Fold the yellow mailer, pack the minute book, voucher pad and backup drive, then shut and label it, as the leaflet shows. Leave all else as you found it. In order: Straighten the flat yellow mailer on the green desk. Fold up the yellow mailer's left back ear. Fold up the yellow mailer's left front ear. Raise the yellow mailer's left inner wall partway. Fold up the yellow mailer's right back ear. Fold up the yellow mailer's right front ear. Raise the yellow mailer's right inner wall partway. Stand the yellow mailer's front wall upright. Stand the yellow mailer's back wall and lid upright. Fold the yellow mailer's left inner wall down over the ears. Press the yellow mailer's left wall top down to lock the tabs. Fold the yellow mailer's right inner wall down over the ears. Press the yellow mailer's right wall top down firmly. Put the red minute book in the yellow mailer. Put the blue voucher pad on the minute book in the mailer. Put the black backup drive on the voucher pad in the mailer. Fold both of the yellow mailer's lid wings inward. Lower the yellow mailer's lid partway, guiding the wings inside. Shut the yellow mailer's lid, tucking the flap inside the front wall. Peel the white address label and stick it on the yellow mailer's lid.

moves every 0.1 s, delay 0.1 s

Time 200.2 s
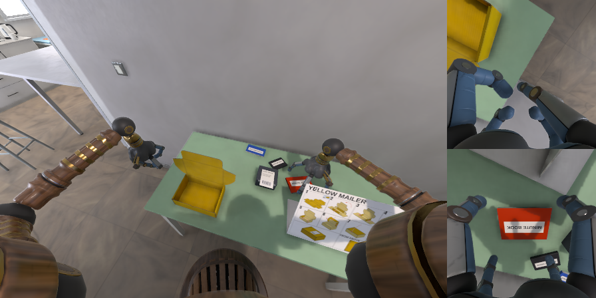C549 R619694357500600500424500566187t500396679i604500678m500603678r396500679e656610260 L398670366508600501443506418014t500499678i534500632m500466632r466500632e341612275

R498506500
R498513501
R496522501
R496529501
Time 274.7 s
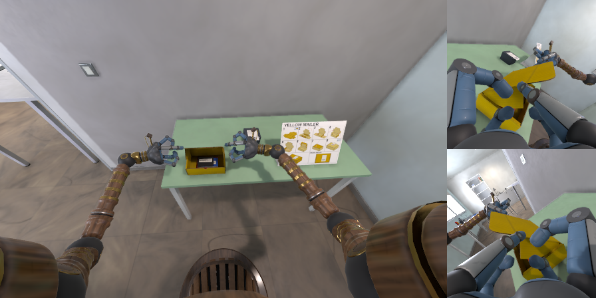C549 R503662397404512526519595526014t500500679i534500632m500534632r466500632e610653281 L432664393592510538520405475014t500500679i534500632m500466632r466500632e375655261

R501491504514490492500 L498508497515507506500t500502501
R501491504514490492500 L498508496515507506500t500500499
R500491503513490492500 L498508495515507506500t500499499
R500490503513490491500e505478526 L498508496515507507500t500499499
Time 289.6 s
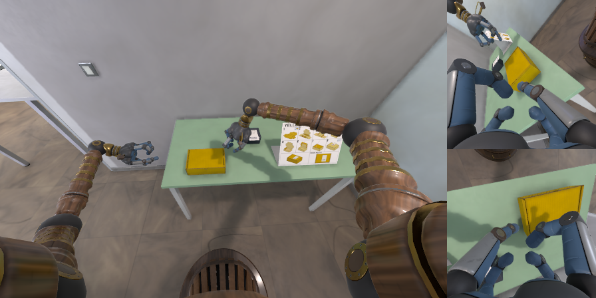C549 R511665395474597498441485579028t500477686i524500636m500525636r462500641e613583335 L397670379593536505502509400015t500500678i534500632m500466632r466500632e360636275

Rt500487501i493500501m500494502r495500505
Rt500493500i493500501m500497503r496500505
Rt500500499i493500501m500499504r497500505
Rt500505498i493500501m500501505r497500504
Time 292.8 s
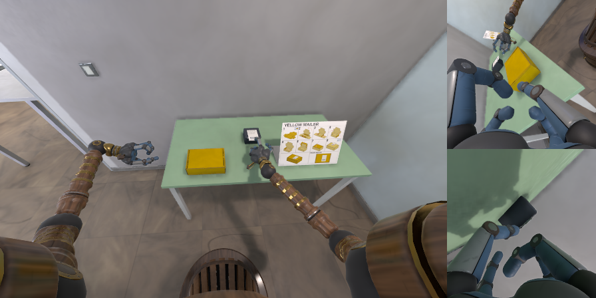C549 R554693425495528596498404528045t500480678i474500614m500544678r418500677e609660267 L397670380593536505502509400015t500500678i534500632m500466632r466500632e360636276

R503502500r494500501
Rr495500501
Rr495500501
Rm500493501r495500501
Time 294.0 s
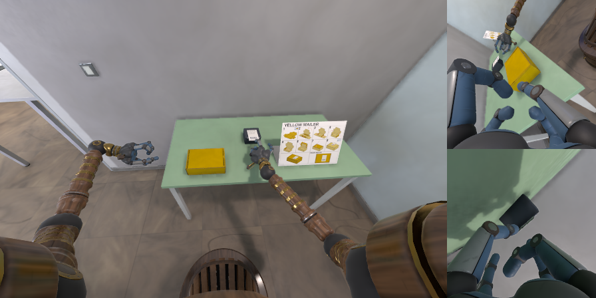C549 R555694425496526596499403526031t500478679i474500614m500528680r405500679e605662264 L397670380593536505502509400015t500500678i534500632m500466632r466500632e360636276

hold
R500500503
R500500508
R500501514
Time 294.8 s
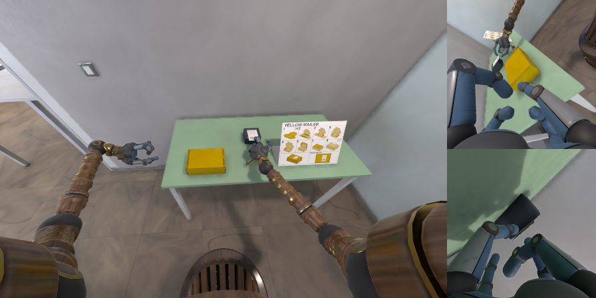C549 R554695435496526596499403526025t500478679i474500614m500523679r405500679e602662272 L397670380593536505502509400015t500500678i534500632m500466632r466500632e360636276

R500500511e496496515
R500500507
R501499504
hold
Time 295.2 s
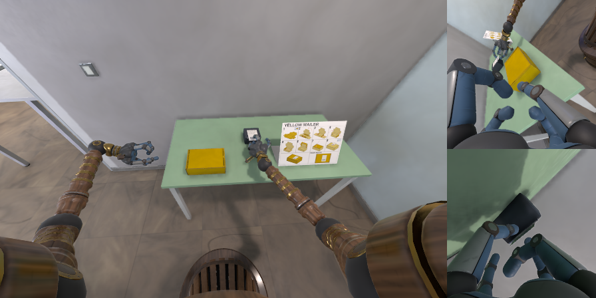C549 R554695440496526596499403526025t500478679i474500614m500523679r405500679e601660278 L397670380593536505502509400015t500500678i534500632m500466632r466500632e360636276

hold
hold
Rt500514497m500490497
Rm500485492
Rt500515495m500485492
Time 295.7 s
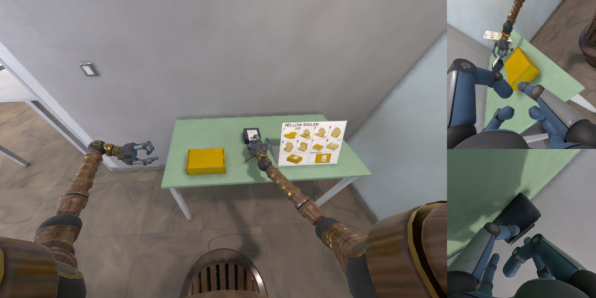C549 R554695440496526596499403526013t500485678i474500614m500518677r405500679e601660278 L397670380593536505502509400015t500500678i534500632m500466632r466500632e360636276

Rt500515493m500486491
Rt500513493m500488493
Rt500516492m500487491
Rt500517491
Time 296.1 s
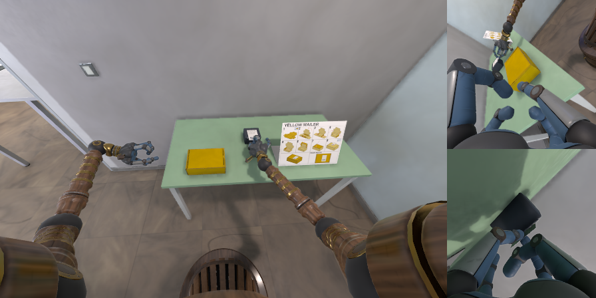C549 R554695440496526596499403526000t500494676i474500614m500510673r405500679e601660278 L397670380593536505502509400015t500500678i534500632m500466632r466500632e360636276

Rt500520486
Rt500525480
Rt500524481
R501499499t500522484
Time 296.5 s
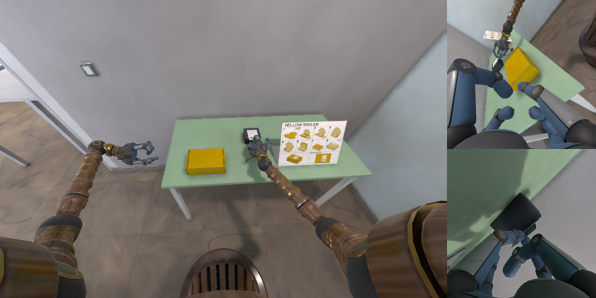C549 R554695440496526596499403526000t500498675i474500614m500512673r405500679e601660278 L397670380593536505502509400015t500500678i534500632m500466632r466500632e360636275

hold
hold
R501497499
R501495499
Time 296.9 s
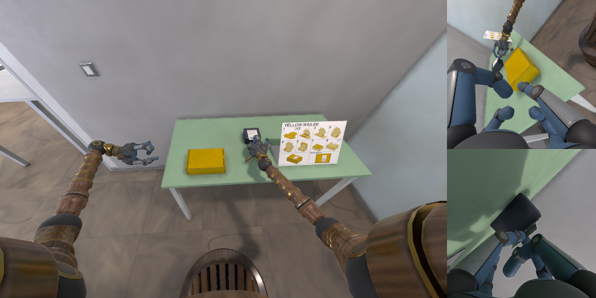C549 R554695440496526596499403526000t500499675i474500614m500513673r405500679e601660278 L397670380593536505502509400015t500500678i534500632m500466632r466500632e360636276

R501490499
R501484499
R501477499
R500473498e515488509
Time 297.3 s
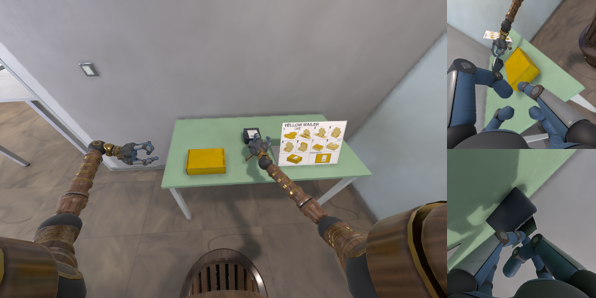C549 R554690440496526596499403526000t500499675i474500614m500513673r405500679e603659279 L397670380593536505502509400015t500500678i534500632m500466632r466500632e360636275

R495471495e514489508
R488473490e508494504
R477480482e499502498
R469487475e491508493
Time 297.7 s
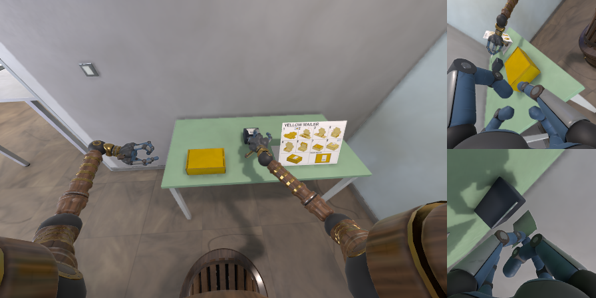C549 R550679437496526596499403526000t500499675i474500614m500513673r405500679e608655280 L397670380593536505502509400015t500500678i534500632m500466632r466500632e360636276

R463492470e484513489
R460493468e481514488
R458494468e479514489
R459494468e478514490
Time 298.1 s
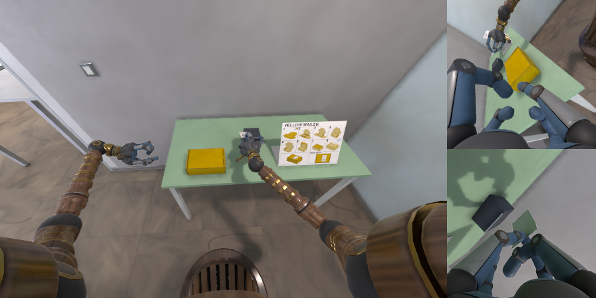C549 R533675424496526596499403526000t500499675i474500614m500513673r405500679e603660276 L397670380593536505502509400015t500500678i534500632m500466632r466500632e360636276

R459494468
R459494468500499501500
R461494469
R466495472
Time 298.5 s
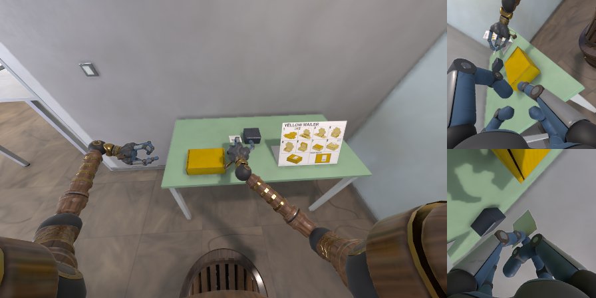C549 R515673410495526596499404526000t500499675i474500614m500513673r405500679e594665271 L397670380593536505502509400015t500500678i534500632m500466632r466500632e360636276

R474496478e484506497
R483497485
R492499493
hold
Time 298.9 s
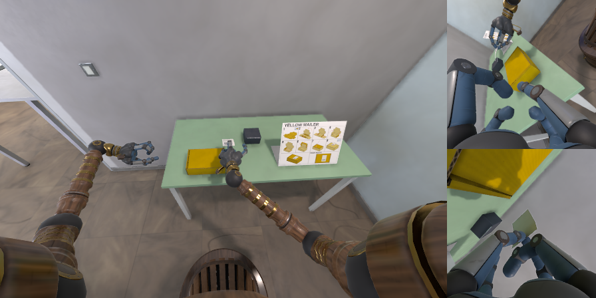C549 R504672402495526596499404526000t500499675i474500614m500513673r405500679e588668268 L398670380593536505502509400015t500500678i534500632m500466632r466500632e360636276

hold
hold
B500501499
B498507492
B495519479
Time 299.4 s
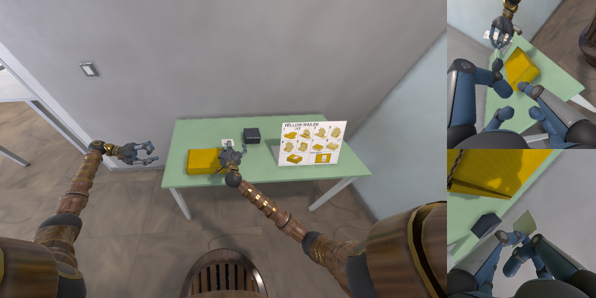C549 R504672402495526596499404526000t500499675i474500614m500513673r405500679e587669268 L398670380593536505502509400015t500500678i534500632m500466632r466500632e360636276

B491532465
B489543454
B488550447
B488553444
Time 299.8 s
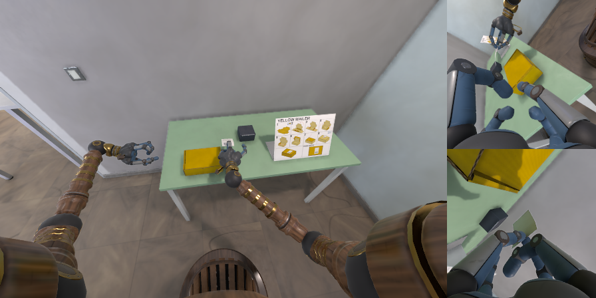C549 R503672402495526596499404526000t500499675i474500614m500513673r405500679e586669268 L397670380593536505502509400015t500500678i534500632m500466632r466500632e359636275

B488550446
B489543452
B491534462
B495522475
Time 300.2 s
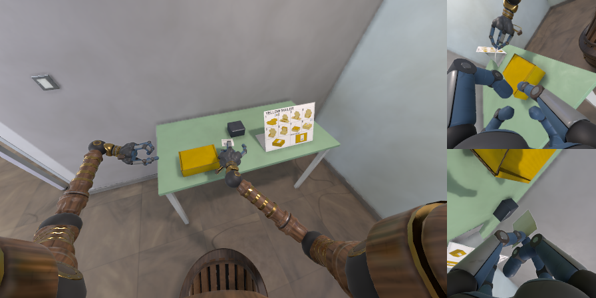C549 R505672403495526596499404526000t500499675i474500614m500513673r405500679e588669268 L398670380593536505502509400015t500500678i534500632m500466632r466500632e361636277

B498509489
hold
hold
hold
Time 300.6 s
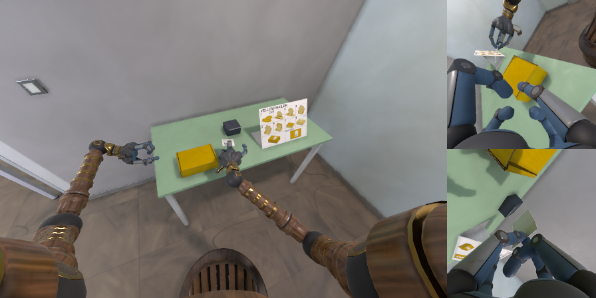C549 R505672403495526596499404526000t500499675i474500614m500513673r405500679e588669268 L398670380593536505502509400015t500500678i534500632m500466632r466500632e361636276

hold
hold
hold
hold
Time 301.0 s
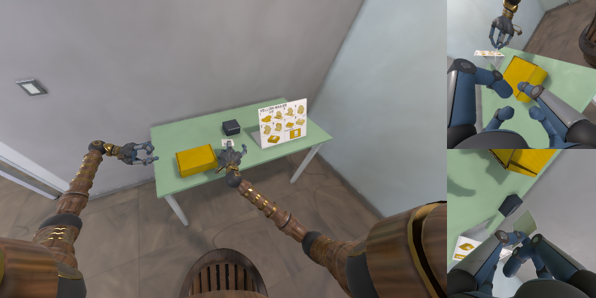C549 R504672402495526596499404526000t500499675i474500614m500513673r405500679e587669268 L397670380593536505502509400015t500500678i534500632m500466632r466500632e360636276

hold
R495500497499499500500 L503499500502502501500
R485500496498497500500 L505500502505503501500
R473501494496495499500 L507501504509506501500
